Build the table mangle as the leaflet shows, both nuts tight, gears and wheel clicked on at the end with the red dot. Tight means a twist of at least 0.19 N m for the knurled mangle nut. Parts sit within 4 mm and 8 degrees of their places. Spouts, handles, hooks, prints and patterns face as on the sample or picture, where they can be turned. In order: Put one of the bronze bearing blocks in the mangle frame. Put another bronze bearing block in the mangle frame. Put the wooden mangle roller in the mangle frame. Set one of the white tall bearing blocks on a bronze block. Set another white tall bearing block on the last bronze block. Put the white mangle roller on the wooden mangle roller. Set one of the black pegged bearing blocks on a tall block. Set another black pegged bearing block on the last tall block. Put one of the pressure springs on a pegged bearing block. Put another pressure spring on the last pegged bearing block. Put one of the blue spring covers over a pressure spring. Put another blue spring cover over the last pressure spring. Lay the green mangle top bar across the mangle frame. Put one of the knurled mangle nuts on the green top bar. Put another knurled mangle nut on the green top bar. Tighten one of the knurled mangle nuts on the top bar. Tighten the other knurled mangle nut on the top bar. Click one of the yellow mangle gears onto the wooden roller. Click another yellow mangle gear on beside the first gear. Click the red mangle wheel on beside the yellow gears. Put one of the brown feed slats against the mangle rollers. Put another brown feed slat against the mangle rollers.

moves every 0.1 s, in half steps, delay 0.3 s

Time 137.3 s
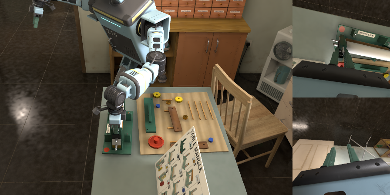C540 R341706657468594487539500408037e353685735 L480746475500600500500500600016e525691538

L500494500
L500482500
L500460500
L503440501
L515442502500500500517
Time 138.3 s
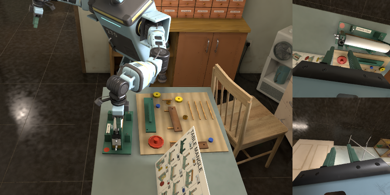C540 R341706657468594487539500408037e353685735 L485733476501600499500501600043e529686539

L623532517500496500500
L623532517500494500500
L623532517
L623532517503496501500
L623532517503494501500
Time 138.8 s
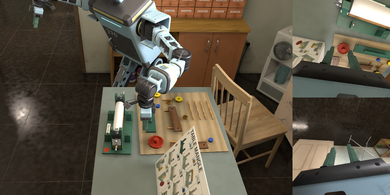C540 R341706657468594487539500408037e353685735 L516741480501600499496501600043e556689544

L623532517500494500500
L623532517500496500500
L623532517500496500500
L623532517500494500500
L623532517
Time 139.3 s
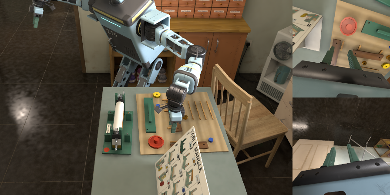C540 R341706657468594487539500408037e353685735 L549749485500600500491500600043e576691556

L620532516500496500500
Re502500499 L618532517500494500500e519506519
L607534515
L583536510499496498500
L558538507
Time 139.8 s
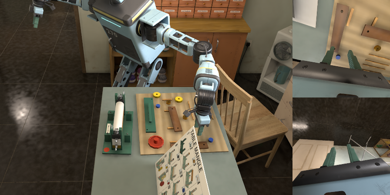C540 R341706657468594487539500408037e353685735 L582758489500600500487500599043e586691565

L531542505
L513536502
L503526498500500500500
L500516500
L498508501
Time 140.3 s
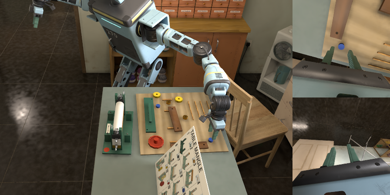C540 R341706657468594487539500408037e353685735 L599768492500600500484500599043e587693566

hold
hold
L500508500
L500518500
L500524500
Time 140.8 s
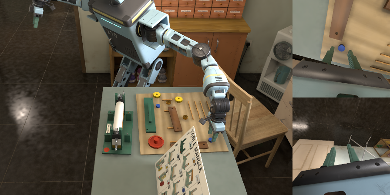C540 R341706657468594487539500408037e353685735 L600771492500600500484500599043e585693565

L500526500
L500522500
L500516500
L500508500
L500504500
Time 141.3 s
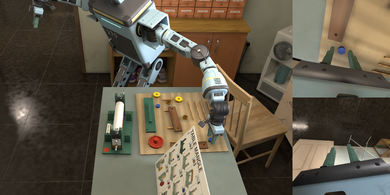C540 R341706657468594487539500408037e353685735 L600777492501600500484500599043e584694563

hold
hold
L500500500500500500460
L500500500500500500460
L500500500500500500460
hold
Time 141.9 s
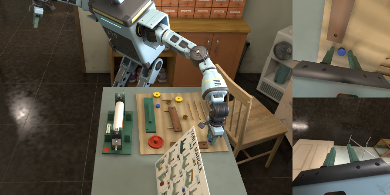C540 R341706657468594487539500408037e353685735 L600778492501600500484500599043e583695562

hold
hold
L500486500
L500470500
L493446500
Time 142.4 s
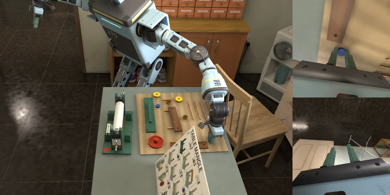C540 R341706657468594487539500408037e353685735 L600778492501600500484500599023e583695562

L478428499
L450428495497502499500
L417440490496504500500
L390452485493504500500
L379460482493504500500
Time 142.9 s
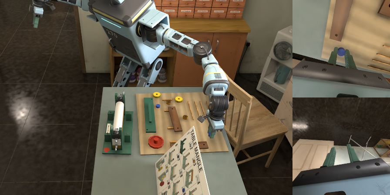C540 R341706657468594487539500408037e353685735 L596766491501600499484501599023e587692566

L377466483493506500500
L376466484493506500500
L376466484493504500500
L375466482492504502500
L375466482491504501500
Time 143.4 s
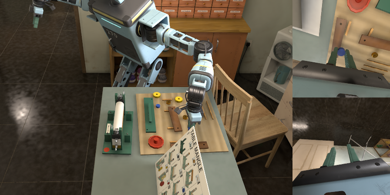C540 R341706657468594487539500408037e353685735 L566754487501600493489507599023e587690566

L376464484493506500500
L376464484493506500500e442502451
L376466484493504500500e433498452
L375464482493504500500e428496455
L377466483493506500500
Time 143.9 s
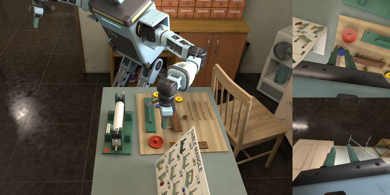C540 R341706657468594487539500408037e353685735 L532744483500599485493515599023e577692557

L383466484491506501500
L390468485491504501500
L403474486493504500500
L416480488
L434494491496502500500
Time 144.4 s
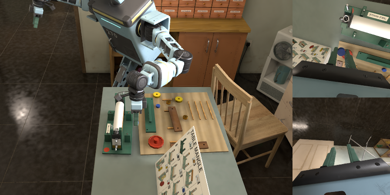C540 R341706657468594487539500408037e353685735 L499735479499598478498522598023e557691545

L448510494496502500500
L470526497
L486530497
L496528498
L498522501
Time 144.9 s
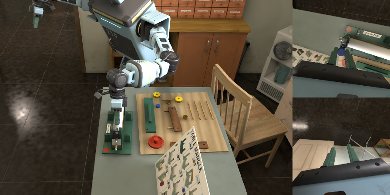C540 R341706657468594487539500408037e353685735 L480733477499597474500526597023e540691540

L498514501
L500510500
hold
hold
hold
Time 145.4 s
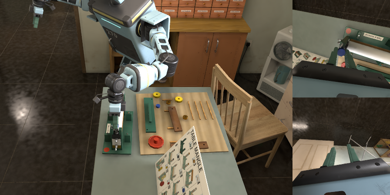C540 R341706657468594487539500408037e353685735 L479739476499597474500526597023e539693539

L500502500
L501506502499500498500
L501508502
L500508500
L502508499
L502506499
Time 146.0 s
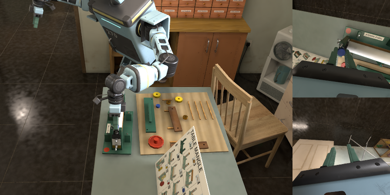C540 R341706657468594487539500408037e353685735 L479740477500597474500526597023e539694539

L503504498
L501502495
L500502493507500500500
L501504495521500499500
L502506499529500499500
